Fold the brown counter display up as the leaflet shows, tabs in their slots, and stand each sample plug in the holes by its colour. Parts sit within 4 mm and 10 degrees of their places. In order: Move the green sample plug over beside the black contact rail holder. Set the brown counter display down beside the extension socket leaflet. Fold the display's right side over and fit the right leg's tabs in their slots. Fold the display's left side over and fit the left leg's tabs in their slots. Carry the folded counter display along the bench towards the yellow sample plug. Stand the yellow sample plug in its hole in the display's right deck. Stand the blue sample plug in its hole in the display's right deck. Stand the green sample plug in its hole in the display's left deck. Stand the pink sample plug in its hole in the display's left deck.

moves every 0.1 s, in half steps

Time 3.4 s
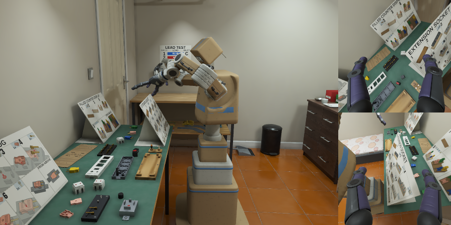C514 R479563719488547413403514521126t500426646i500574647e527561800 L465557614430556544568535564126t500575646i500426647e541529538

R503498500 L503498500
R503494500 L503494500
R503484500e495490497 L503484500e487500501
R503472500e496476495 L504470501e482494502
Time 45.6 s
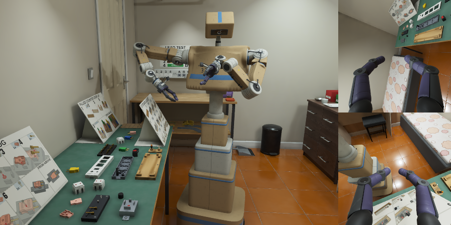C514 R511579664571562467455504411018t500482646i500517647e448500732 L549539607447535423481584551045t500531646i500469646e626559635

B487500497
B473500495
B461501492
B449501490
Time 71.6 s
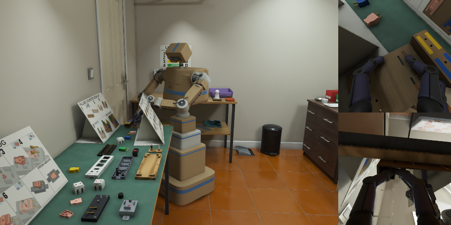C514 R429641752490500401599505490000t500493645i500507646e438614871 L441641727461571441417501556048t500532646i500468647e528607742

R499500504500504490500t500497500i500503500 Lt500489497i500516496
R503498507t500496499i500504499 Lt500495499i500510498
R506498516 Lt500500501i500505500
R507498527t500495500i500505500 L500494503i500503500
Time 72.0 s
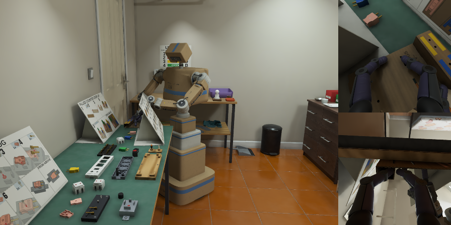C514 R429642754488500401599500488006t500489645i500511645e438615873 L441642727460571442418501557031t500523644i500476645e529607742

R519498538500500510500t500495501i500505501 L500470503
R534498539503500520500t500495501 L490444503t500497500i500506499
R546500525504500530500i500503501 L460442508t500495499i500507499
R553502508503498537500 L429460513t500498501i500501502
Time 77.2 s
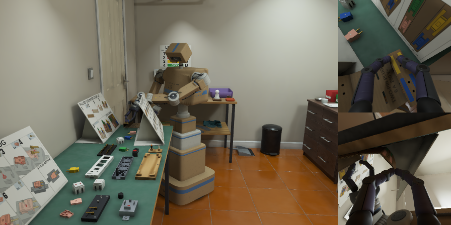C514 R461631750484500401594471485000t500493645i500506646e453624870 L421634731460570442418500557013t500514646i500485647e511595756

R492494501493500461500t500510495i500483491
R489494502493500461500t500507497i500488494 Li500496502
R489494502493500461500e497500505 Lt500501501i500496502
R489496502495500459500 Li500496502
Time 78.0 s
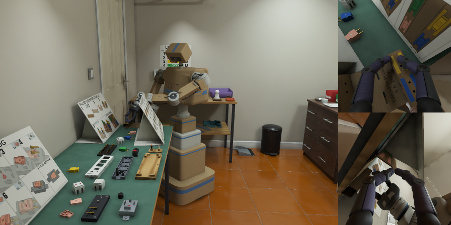C514 R457630750484500401566426489000t500492645i500507646e454625873 L421634731460571441418500557012t500514646i500485647e511595756

R490496500493500461500
R492498501493500461500 Li500498501
R492498501493500458500
R492498501493500458500t500505498i500493497 Lt500501501
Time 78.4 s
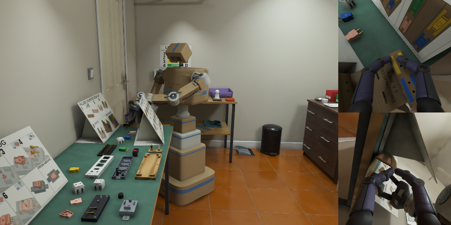C514 R454630751484500401538408494000t500491646i500507646e456626875 L421634731460570441418500557012t500514646i500485647e511595756

R492500501493500461500
R492500501493500461500 Li500499501
R492500501493500461500
R492500501493502461500
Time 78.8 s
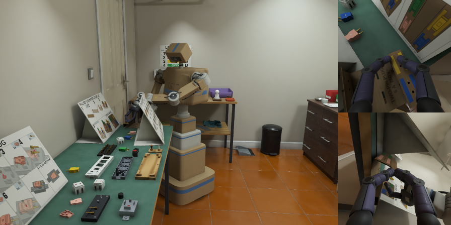C514 R452631751484500401511401498000t500491646i500507646e457627876 L421634731460570442418500557012t500514646i500485647e512595756

R493500503493500461500
R494500501493500461500i500491497 Li500500501
R492502501493500461500t500505498i500490496e503500500
R493502500493500458500t500506497i500489495
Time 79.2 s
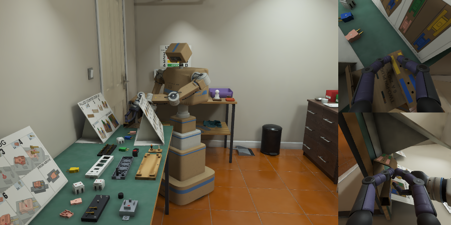C514 R450632751484500401483401503000t500491646i500507647e459628877 L421634731460570441418500557012t500514646i500485647e511595756

R492502501493500458500t500508497i500488494
R494502501493500461500t500509496i500487493 Li500501500
R492502501493500461500i500486493 Lt500502500
R492502501493500461500t500511495i500484492
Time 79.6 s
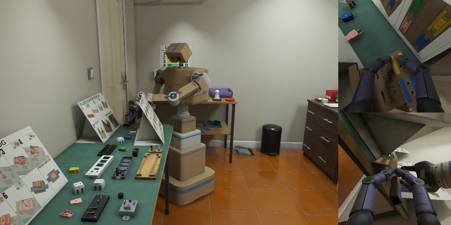C514 R448633752484500401456411507000t500491646i500506646e461628877 L421634731460570441418500557012t500514646i500486647e512595756

R492502501493502461500
R494504501495500459500t500512494i500482491 Li500501500
R494504501493500458500t500513494i500481490
R494504501492500460500t500514493i500480489
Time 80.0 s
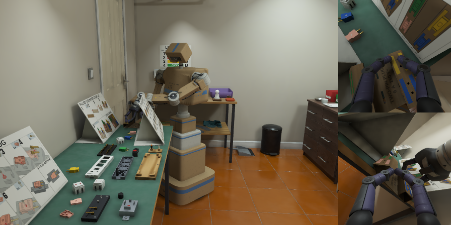C514 R447634752484500401432427511000t500491646i500506646e463629877 L421634731460570441418501557012t500515646i500486647e511595756

R494504501493500461500t500515492i500479488 Lt500500501i500502500
R494504501493500461500
R494504501493500461500t500516492i500477487 Li500502499
R493504500493500461500t500516492i500476486
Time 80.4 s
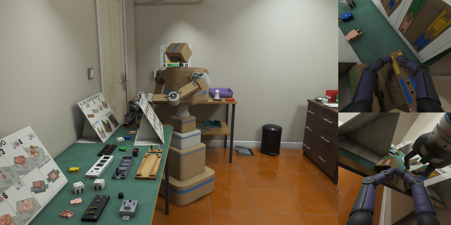C514 R445636752484500401415450514000t500492645i500505646e465630877 L421634731460570441418500557012t500514647i500486647e511595756

R492504501495500459500t500517491i500475485
R490504500495502459500
R490506500493502461500t500518490i500475484e502500494
R492508501493500461500t500519490i500474483 Lt500500499
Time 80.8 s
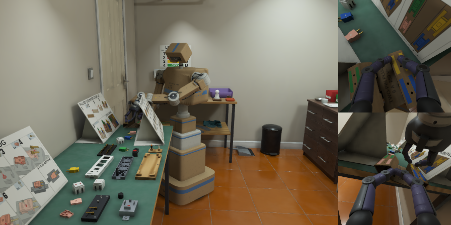C514 R443637753484500401404476516000t500492645i500504646e467630877 L421634731460570442418500557011t500515647i500487646e512595756

R492506501493500461500t500520489i500473482
R492506501492500460500i500472481
R496504499494500471500t500521488i500471480 Lt500499500
Rt500522487i500470479 Li500500501
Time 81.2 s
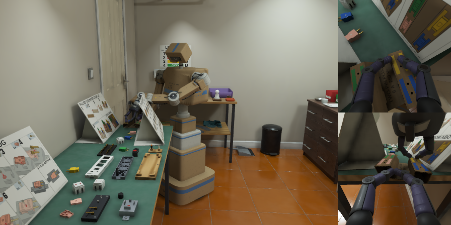C514 R442639753484500401401500516000t500492645i500504645e468630876 L421634731460570441418500557011t500515646i500487646e512595756

R500498500i500469478
Rt500523486i500468477
Lt500499500
hold
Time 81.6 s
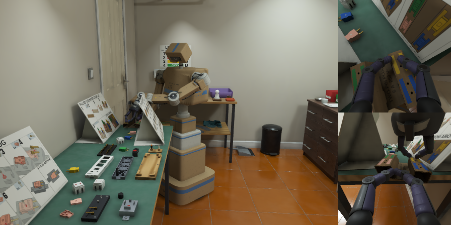C514 R442639753484500401401500516000t500493645i500504645e468630876 L421634731460570441418500557011t500514646i500487646e512595756

hold
R504498501504506512500t500522487i500470478 Li500500501
R508498503506512526500t500512493i500482488
R511500505507516532500t500497499i500502498 Lt500499500
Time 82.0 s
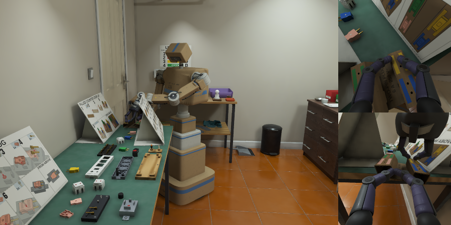C514 R442639753479500402403488521000t500493645i500504645e470631876 L421634731460570442418500557010t500514646i500487647e512595756

R511502505507516532500t500490501i500513501
R509502504505510521500t500490502
hold
Li500499500
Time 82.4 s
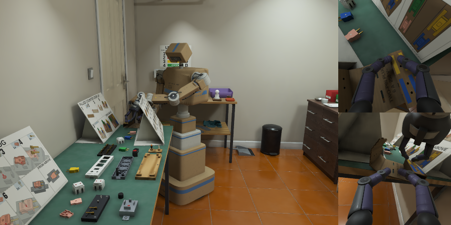C514 R443640754473500404407475526016t500483646i500516646e474631876 L421634731460570442418500557010t500514646i500487647e512595756

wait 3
Li500499501
R503498500
hold
hold
Lt500500499
hold
R514486500501500508500t500499500i500501501
R536468501507500522500
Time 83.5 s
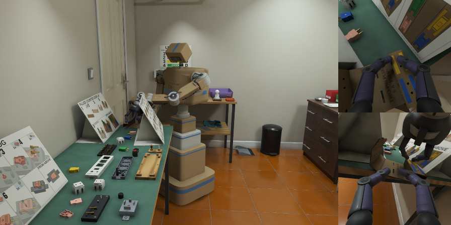C514 R444639754473500404407474526018t500482646i500517646e474631876 L421635731460571442418500557010t500514645i500487646e512595756

R557450496510500534500i500501500 Lt500500501i500498501
R568440484512500538500
R554450482517500552500 Li500497501
R528472488523500578500
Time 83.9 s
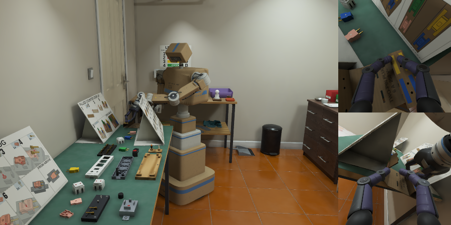C514 R455629752473501404419446522020t500482646i500518646e478632875 L421635731460570442418500557009t500513646i500487646e511595756

R508490496528500599500 Lt500501501
R502498501531498608500e450492494 Li500497501
R500500503531498605500
R502498501531498608500 Lt500502500
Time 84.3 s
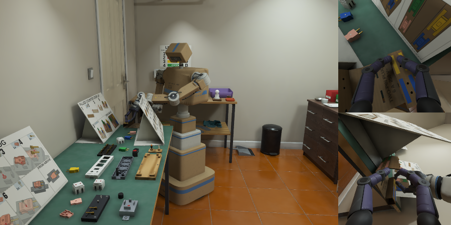C514 R456628751473502404467406508020t500482646i500518646e470630874 L421634731460571442418500557009t500513646i500487647e512595756

R501496498531498608500 Lt500503500
R501498498531498608500
R500498493524498583500
R495498479511500543500
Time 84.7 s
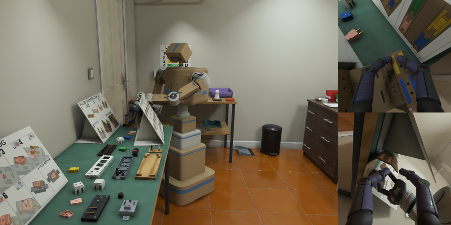C514 R456628751473502404545412486020t500482646i500518646e463628872 L421635731460571442418500557010t500514645i500487646e512595756

R494498471t500506500i500496500 Lt500502501
R496498475 Li500496502
R495498487499500492500t500506500i500496500 Lt500503502
R491498496495500477500t500506500i500495500
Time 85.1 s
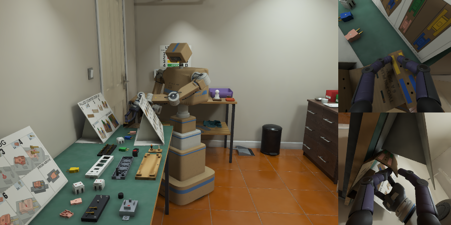C514 R455628746472501404549414485011t500487646i500514646e463627868 L421635731460571442418500557010t500514646i500487646e512595756

R489500502490500466500t500506500
R489502505488500462500t500506500i500495500
R489504505489500460500t500504498i500495498e501502506
R493504503489500460500t500510494i500483492e502502504
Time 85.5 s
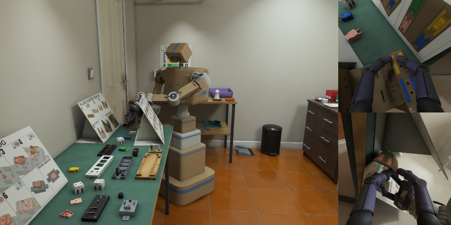C514 R452629746473501404525403492004t500492647i500513647e464628869 L421635731460571442418500557010t500513646i500487647e512595756

R496502502489500463500t500516491i500474486
R496502502489500463500t500517490i500472484 Lt500504501i500495501
R497502505489500460500t500519489i500471483
R497502505489502460500t500521487i500469480 Li500495502
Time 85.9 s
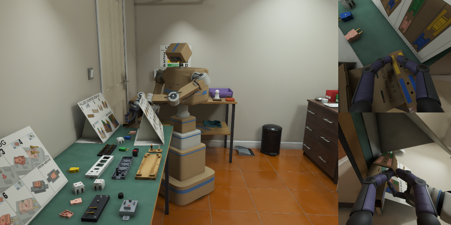C514 R450630746473502404497400499000t500494645i500509645e465629870 L421635731460571442418500557010t500513646i500487646e512595756

R498502503489502463500t500522486i500467478
R498502503488500462500t500523486i500466478
R499502502488500462500 Lt500504502
R498502503489500460500 Lt500504502
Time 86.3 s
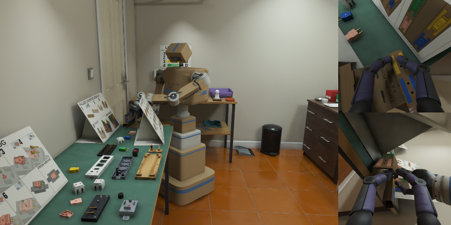C514 R449631747473501404470405507000t500494645i500509645e468629870 L421635731460571442418500557010t500514646i500487646e512595756

R498502503489500460500
R495502504489500460500 Lt500505502
R495504504488502462500
R495504504488502462500 Li500494502
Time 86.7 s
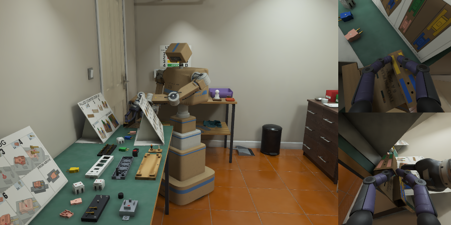C514 R448632747473501404445418515000t500494645i500509645e471630871 L421635731460571442418500557010t500514646i500487647e512595756

R495504504489500463500
R495504504491500461500
R497504505489500460500
R498504503489500460500
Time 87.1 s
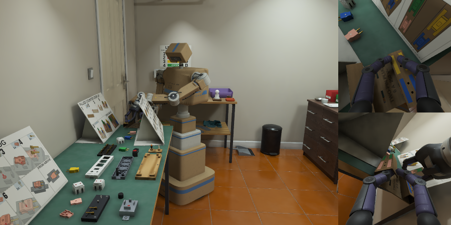C514 R446634748473502404424438520000t500495645i500509645e474630871 L421634731460571442418500557010t500514646i500487647e512595756

R496504502488500462500e504500498
R495504504488502462500
R492506504488502462500 Lt500505501
R492506504489500460500
